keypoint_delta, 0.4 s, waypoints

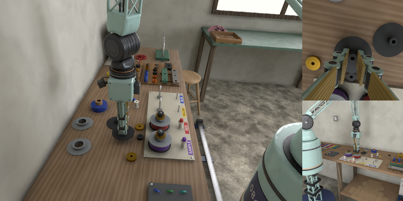R -79 549 633, -1 100 0, 3 0 100, 19. Base. Camera 610, 3 55 84, 100 -6 0

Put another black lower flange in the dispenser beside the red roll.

R587444611501500506500501490 B500500500
